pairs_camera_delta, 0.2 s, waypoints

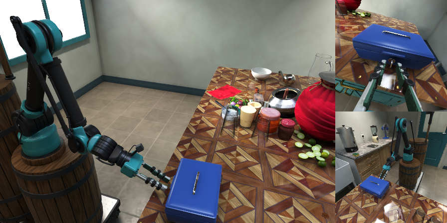R -17 269 891, 85 52 4, -26 49 -83, 30. Camera 1510, 0 -86 -51

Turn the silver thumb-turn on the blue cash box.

position x=+12 y=+8 z=+1
